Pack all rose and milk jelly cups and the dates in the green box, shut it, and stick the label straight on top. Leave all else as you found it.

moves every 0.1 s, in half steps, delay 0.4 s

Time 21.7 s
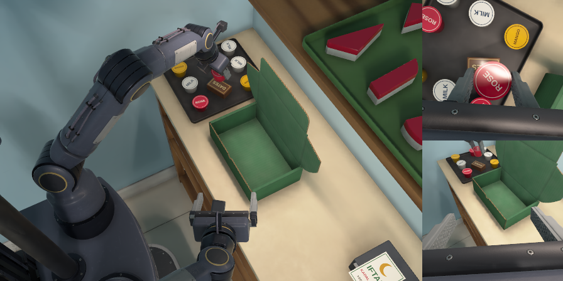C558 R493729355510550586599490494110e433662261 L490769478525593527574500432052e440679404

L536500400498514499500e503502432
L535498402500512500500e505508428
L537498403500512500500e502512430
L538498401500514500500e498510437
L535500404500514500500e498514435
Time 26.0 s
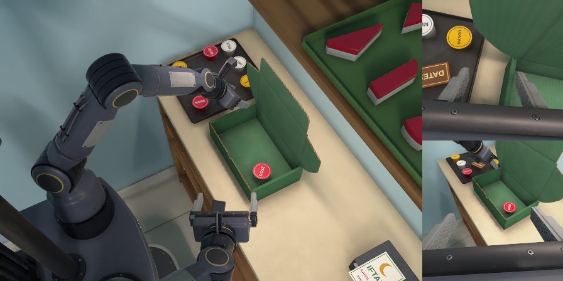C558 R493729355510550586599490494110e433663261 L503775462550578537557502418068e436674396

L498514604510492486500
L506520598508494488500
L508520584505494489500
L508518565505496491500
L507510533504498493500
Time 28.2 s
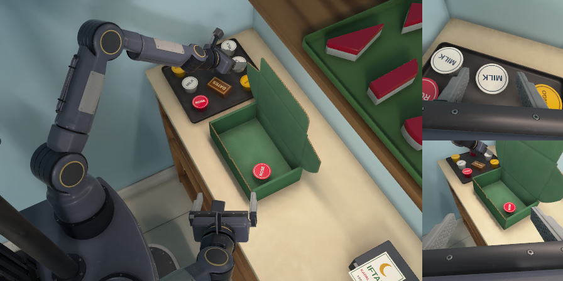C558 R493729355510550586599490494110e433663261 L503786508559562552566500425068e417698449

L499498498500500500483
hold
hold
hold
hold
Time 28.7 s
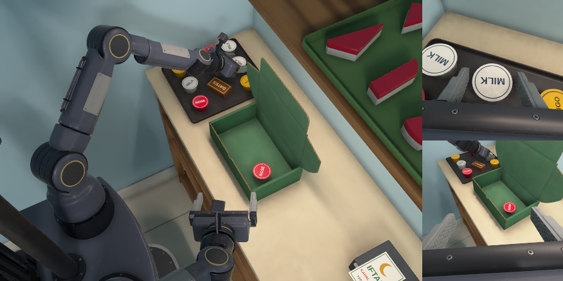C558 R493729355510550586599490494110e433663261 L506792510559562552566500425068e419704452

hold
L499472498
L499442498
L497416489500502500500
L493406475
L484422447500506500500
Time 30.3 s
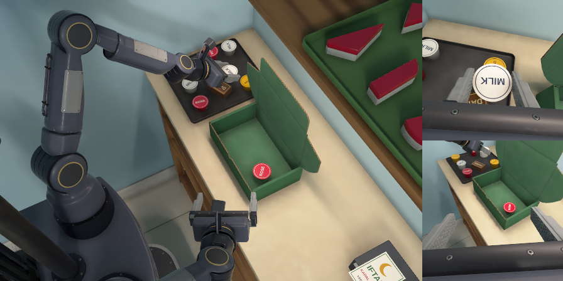C558 R493729355510550586599490494110e433662261 L498769478566562543555500417052e404679438

L556498410500514500500
L559500413500512500500
L560498411500512500500
L562498412500512500500
L559498413500512500500
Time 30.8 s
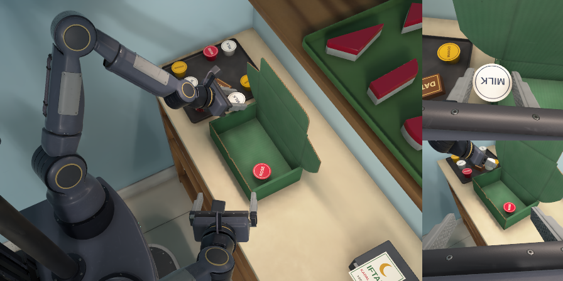C558 R493729355510550586599490494110e433662261 L505769451570562535544500410052e409677434

L560500411500514500500
L556508417498512499500e557516469
L551532426498510499500
L541556439501508498500
L522576467501506498500
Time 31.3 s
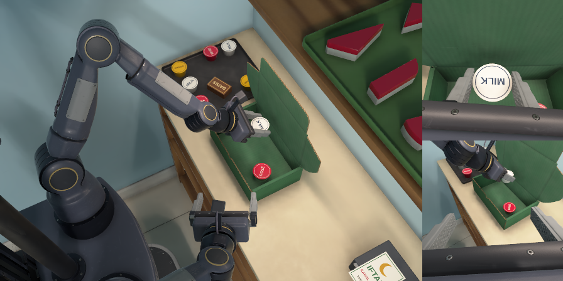C558 R493729355510550586599490494110e433662261 L522770427574562527534500406052e424680428

L506586487
L498570499
L496544499500500500510
L496522501
hold
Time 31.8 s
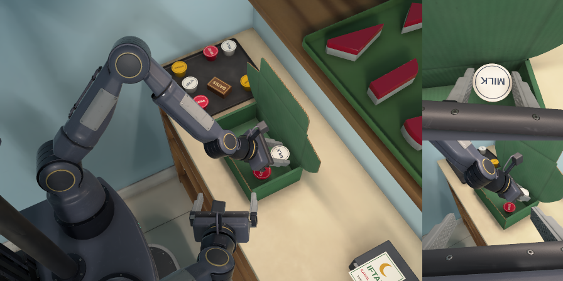C558 R493729355510550586599490494110e433662261 L534781409576562520526500403052e440690424

L498500501
hold
hold
hold
L498498499
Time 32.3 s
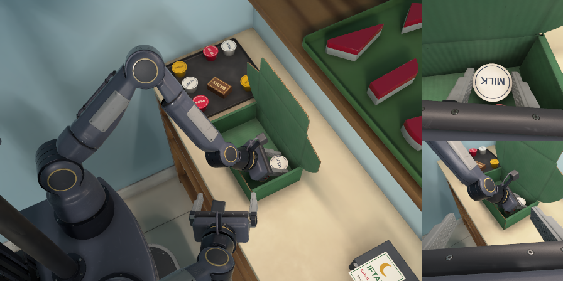C558 R493729355510550586599490494110e433662261 L534793409576562520526500403052e445699427

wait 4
L498498501
hold
hold
hold
L498472501
L495444503500500500512
L485422514500498500500
L473420534500494500500
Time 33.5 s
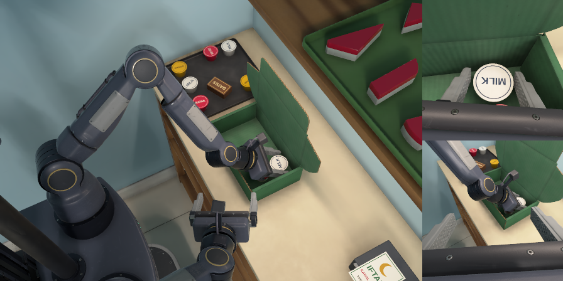C558 R493729355510550586599490494110e433662261 L534793409576562520526500403062e445699428

L458438556500490500500
L446462576500488500500
L441486585500486500500
L438494588500486500500
L438498584500488500500
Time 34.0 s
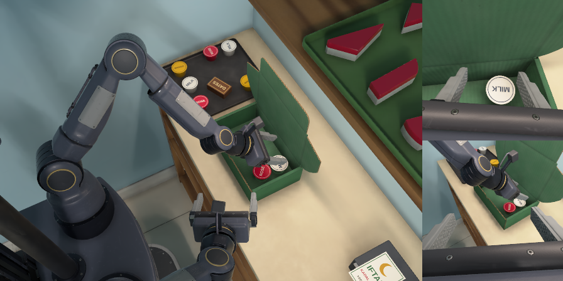C558 R493729355510550586599490494110e433662261 L530776415575562522528500404074e436688426

L437500586500486500500
L437500586500486500500
L437498586500486500500
L438498588500486500500
L440502589500486500500
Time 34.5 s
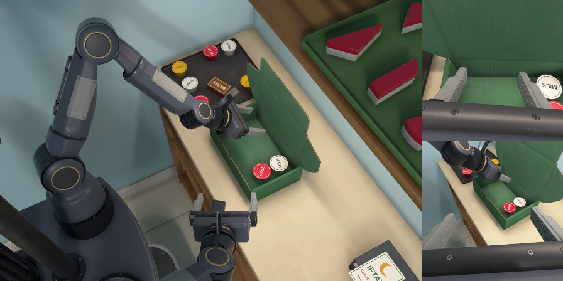C558 R493729355510550586599490494110e433662261 L514773438572562531540500408074e420681432

L445504592500486500500
L451504594500486500500
L454506597502484501500e479508515
L460510599502484501500e487512517
L465512598500486500500e490520520
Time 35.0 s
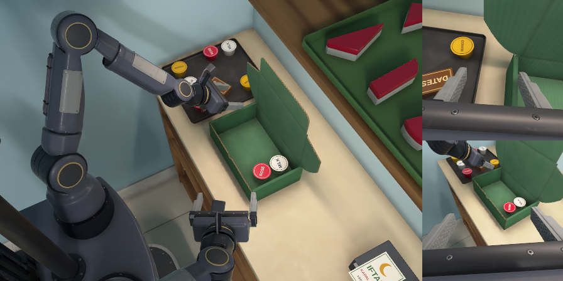C558 R493729355510550586599490494110e433662261 L498774462567562540552500414074e406680438

L469512597500486500500e491522522
L468512601500486500500e497524524
L468514599500486500500e501526523
L469512597501486498500e504528522
L470512595502486499500
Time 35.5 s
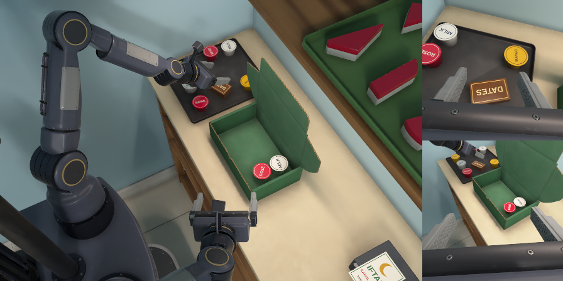C558 R493729355510550586599490494110e433662261 L487777489561562549563500422074e400683443

L475508576502490501500
L481506557500492500500
L490502528
hold
hold
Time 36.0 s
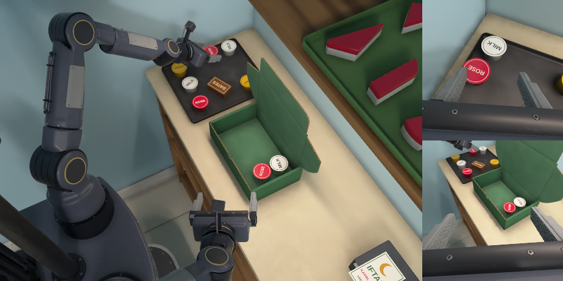C558 R493729355510550586599490494110e433662261 L479781515554562557572500431074e400690449

hold
hold
hold
L501496496
hold
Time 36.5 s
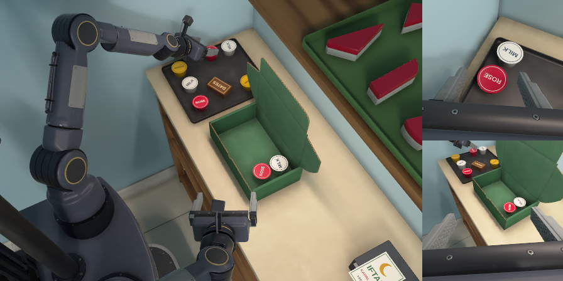C558 R493729355510550586599490494110e433662261 L477782521553562558574500432074e401692451

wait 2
L507520506
L514542515
L516548517
L512540516
L506522508
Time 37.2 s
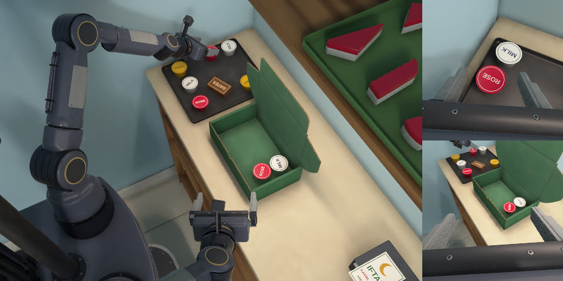C558 R493729355510550586599490494110e433662261 L478781521553562558574500432074e401692450

L502508501
hold
L499498498500500500476
hold
hold
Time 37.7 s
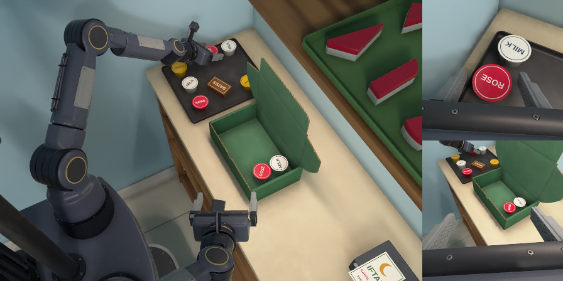C558 R493729355510550586599490494110e433662261 L481792525553562558574500432074e404702456

hold
hold
hold
hold
hold
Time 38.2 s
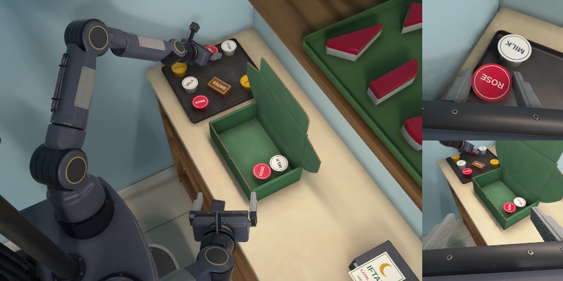C558 R493729355510550586599490494110e433662261 L481792525553562558574500432053e405703456

L498472499
L498442499
L499416496
L501406490
L508410467
L513430441500502500500
L518458418500504500500
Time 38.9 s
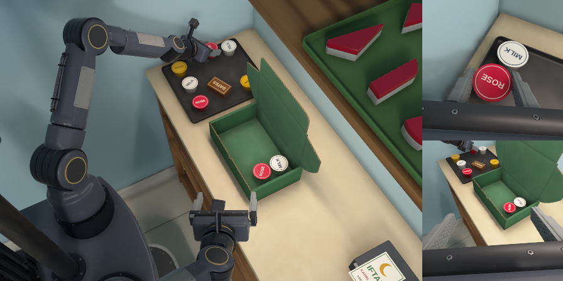C558 R493729355510550586599490494110e433662261 L481787525553562558574500432052e405698453

L518484403500504500500
L521498400500506500500
L523500401e506476466
L528500400500506500500e515476463
L532498401500506500500e517480465
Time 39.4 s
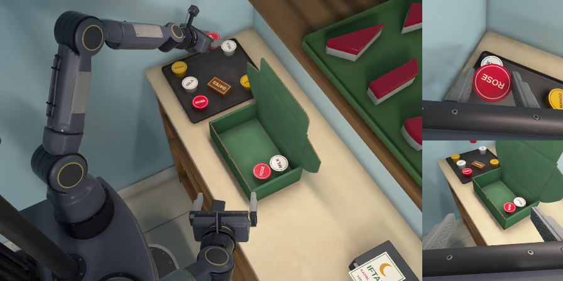C558 R493729355510550586599490494110e433662261 L484767513554562557572500431052e409681438

L535498402499504502500e522484467
L540498408499504502500e526490468
L549500406500506500500e532494468
L552500409500506500500e539496468
L553498413500506500500e539498466
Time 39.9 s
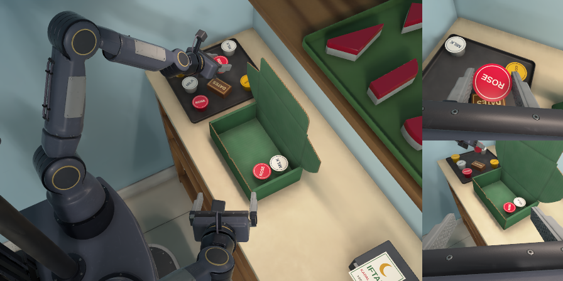C558 R493729355510550586599490494110e433662261 L491767486557562554569499428052e410674429

L553500412500506500500
L555504414500504500500
L554514418500504500500
L540544437501504498500
L525572457501504498500
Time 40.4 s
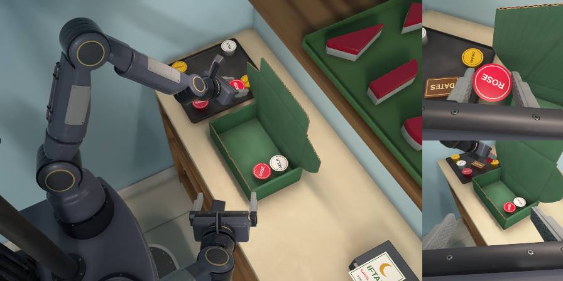C558 R493729355510550586599490494110e433662261 L505767461559562551565500424052e419672420

L512588481
L504588493
L498568499
L496544499500500500510
L498520499
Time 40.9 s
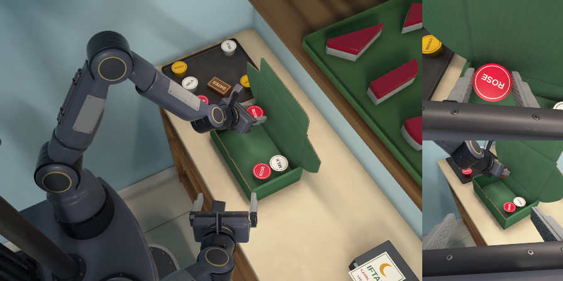C558 R493729355510550586599490494110e433662261 L517776443561562549563500422052e433678415

L498506499
hold
hold
hold
L498498501
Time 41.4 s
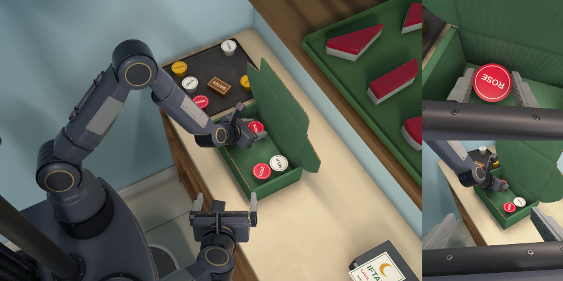C558 R493729355510550586599490494110e433662261 L518793442561562549563500422052e442689420

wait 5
L498498501
hold
hold
hold
L498472499
L498442499
L496416499e459444469
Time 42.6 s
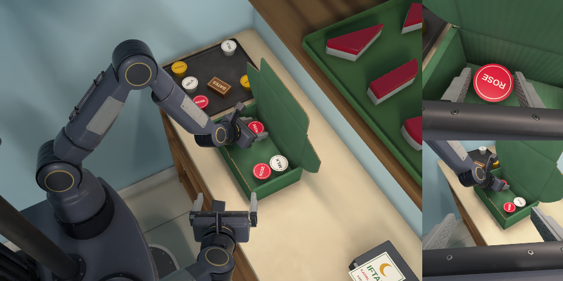C558 R493729355510550586599490494110e433662261 L517793442561562549563500422062e441689420

L493406504500500500512e450440466
L477416522500498500500
L455434545
L438464563500498500500
L430488575500496500500
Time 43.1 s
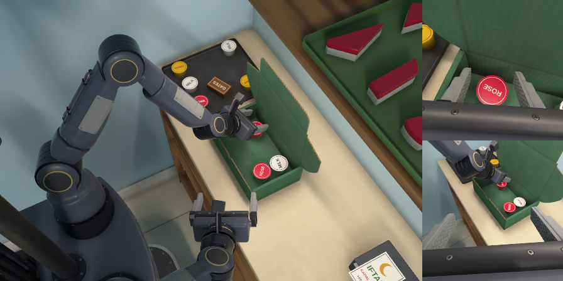C558 R493729355510550586599490494110e433662261 L517779442561562549563500422062e436682417

L436500581500496500500
L443502587500496500500
L459504594500494500500
L479506600501494498500
L496508603501496498500
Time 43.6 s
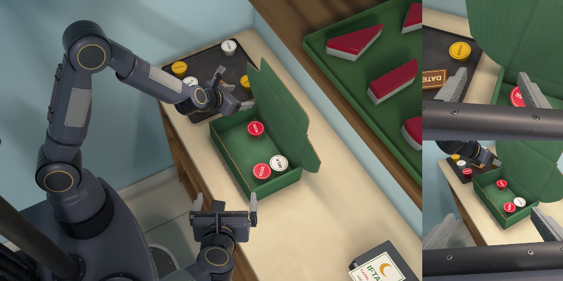C558 R493729355510550586599490494110e433663261 L503768457560562551565500424074e419672419

L507508602500496500500
L512510601500496500500
L508516600500496500500
L500520600502496499500
L492524598502496499500
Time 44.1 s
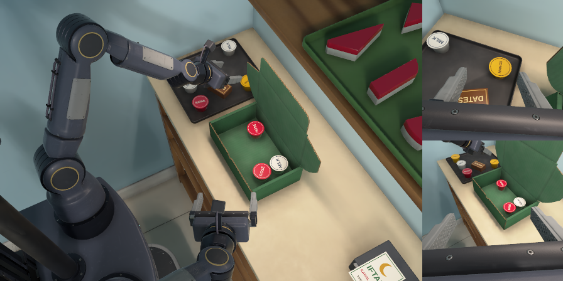C558 R493729355510550586599490494110e433663261 L497770484558562553568500426074e414676429

L482530597
L478530589500498500500
L479524571
L483518551
L490508526
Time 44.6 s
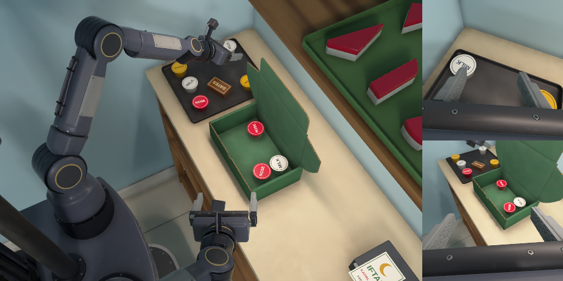C558 R493729355510550586599490494110e433663261 L498776512556562555570500429074e419687440

hold
hold
hold
L499498498
hold
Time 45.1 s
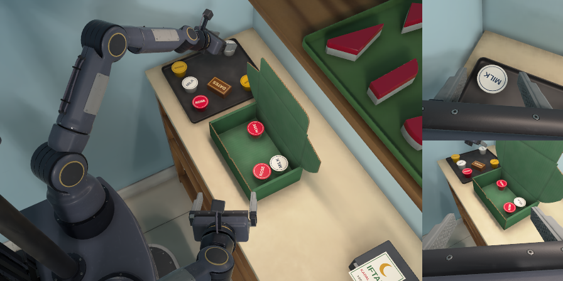C558 R493729355510550586599490494110e433663261 L494782527556562556571500429074e418698448

L503510503
L512530510
L516544515
L516546517
L509532511
L503514505
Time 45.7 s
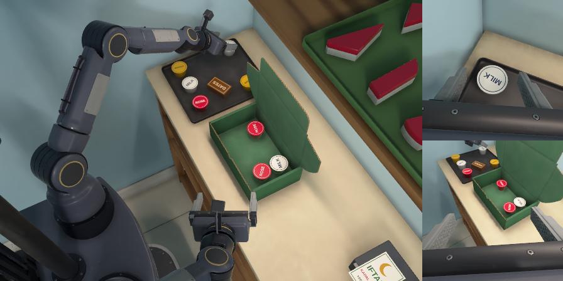C558 R493729355510550586599490494110e433663261 L494783527556562556571500429074e418699449

hold
hold
L499500498500500500476
hold
hold
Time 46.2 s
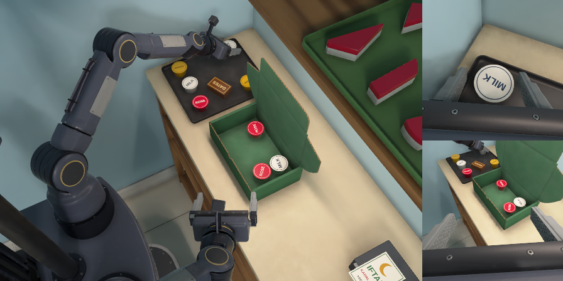C558 R493729355510550586599490494110e433663261 L497792531556562556571500429074e422708452

hold
hold
hold
hold
hold
hold
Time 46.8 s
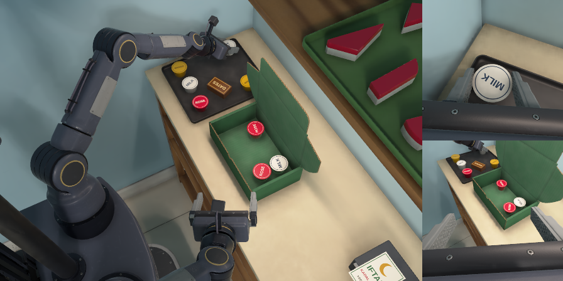C558 R493729355510550586599490494110e433663261 L497792531556562556571500429053e422709452

hold
L499498496
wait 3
L499468498
L499436496
L496412486
L492406471
L489422440500504500500
